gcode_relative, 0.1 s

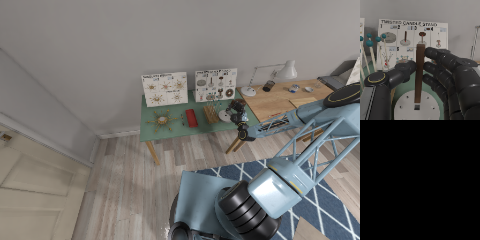R 765 -82 964, 96 27 0, 27 -96 1, 11, tips 0 -18 175, 30 16 178, 0 16 178, -30 16 178. Base. Camera 13 216 1671, 60 11 -79, 18 -98 0

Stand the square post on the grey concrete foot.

G91 G1 X-0.1 Y0.3 Z-1.8 A0.0 B0.0 C0.0 S0.0
